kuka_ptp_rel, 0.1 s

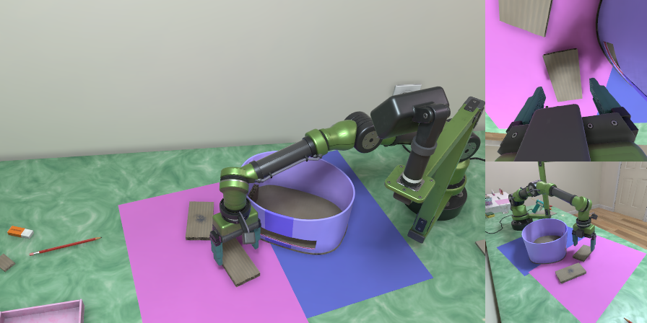R joints -57 66 7 37 -30 92 55, 296 523 53, -6 3 -100, -37 -93 0, 88. Camera -122 1076 971, 44 -60 -67, -79 -61 2

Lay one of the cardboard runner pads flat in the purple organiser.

PTP_REL {A1 0.08, A2 0.62, A3 0.14, A4 0.69, A5 0.50, A6 -1.69, A7 0.70}
